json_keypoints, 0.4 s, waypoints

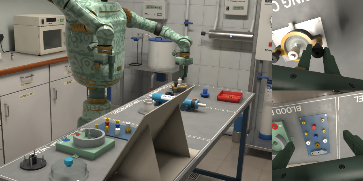R 308 -479 225, 0 0 -100, 0 100 0, 110. L 436 351 94, -1 0 -100, 55 83 0, 25. Base. Camera 1057 -1883 601, -38 89 -26, 92 40 3
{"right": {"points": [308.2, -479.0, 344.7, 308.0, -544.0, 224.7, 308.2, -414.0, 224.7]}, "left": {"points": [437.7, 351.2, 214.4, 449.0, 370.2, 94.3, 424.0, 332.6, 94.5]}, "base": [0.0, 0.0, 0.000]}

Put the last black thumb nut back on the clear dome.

{"right": {"points": [308.1, -479.5, 344.5, 308.0, -544.4, 224.5, 308.2, -414.4, 224.5]}, "left": {"points": [437.5, 350.2, 212.2, 445.2, 363.9, 92.1, 427.2, 337.0, 92.2]}, "base": [-0.3, 0.1, 0.000]}
